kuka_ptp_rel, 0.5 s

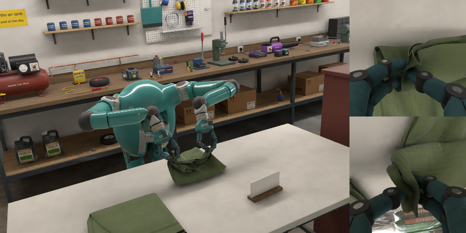R joints 109 62 -70 108 67 -74 -17, 605 -100 114, 53 14 -84, -7 99 12, 0, tips 0 -6 141, 12 8 145, -12 8 144. L joints 113 61 -76 108 -111 71 -17, 603 90 110, 52 -15 -84, -10 -99 11, 0, tips 0 6 142, 12 -9 145, -12 -8 144. Torso joints 388. Base. Camera 1817 -615 781, -86 39 -33, 43 90 -8

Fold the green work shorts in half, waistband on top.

R: PTP_REL {A1 -3.31, A2 3.60, A3 -1.28, A4 14.84, A5 -15.78, A6 -1.22, A7 12.29}
L: PTP_REL {A1 -3.22, A2 3.85, A3 -1.09, A4 15.28, A5 -16.81, A6 1.73, A7 14.44}
SET_base({forward -0.3, left 0.0, turn_left 0.00})
